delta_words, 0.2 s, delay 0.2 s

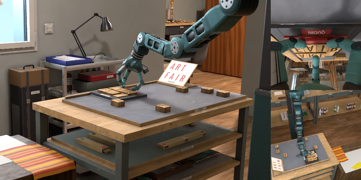R -39 436 2011, -32 89 -33, 26 -25 -93, 46, tips 0 -34 138, 32 19 139, -19 11 133. Base. Camera 1347, 1 22 98, 100 -3 0

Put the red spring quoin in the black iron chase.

R up 5 tipaway 0 open 4t500498502i502501503m498501500 B500500500
